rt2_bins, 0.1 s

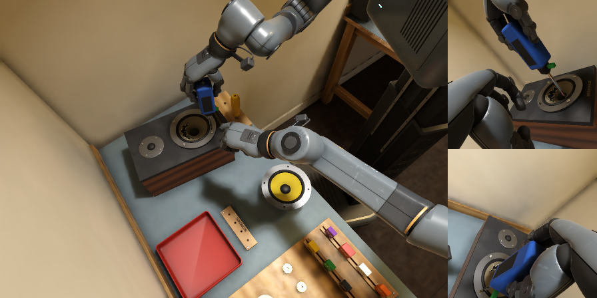R 563 -50 355, 0 -1 -100, 100 -3 0, 36, tips 17 22 123, 26 74 125, 6 75 124, -14 68 121. L 518 77 280, 27 -22 -94, -76 55 -35, 11, tips 18 -27 108, 26 -65 109, 6 -44 74, -13 -41 67. Base. Camera 558 442 928, -2 -48 -87, -98 19 -9

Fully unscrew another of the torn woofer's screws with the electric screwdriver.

0 128 128 128 128 128 128 199 128 128 128 128 128 128 128 128 128 128 128 128 128 128 128 128 128 128 226 128 128 128 128 128 128 128 128 128 128 128 128 128 128 128
